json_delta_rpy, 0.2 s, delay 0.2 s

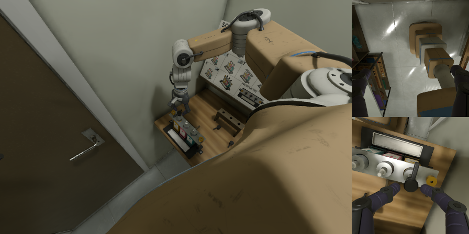R 373 -328 1050, 0 0 -100, 98 22 0, 32, tips 0 -25 146, 0 24 147. L 332 230 1364, -18 0 -98, 0 -100 0, 126, tips 0 75 146, 0 -74 147. Base. Head -40 55. Camera 71 -47 1585, 44 -37 -82, -64 -77 0

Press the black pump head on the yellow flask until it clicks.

{"right": {"position": {"x": 0.6, "y": 0.2, "z": -0.3}, "grip": 0.26}}
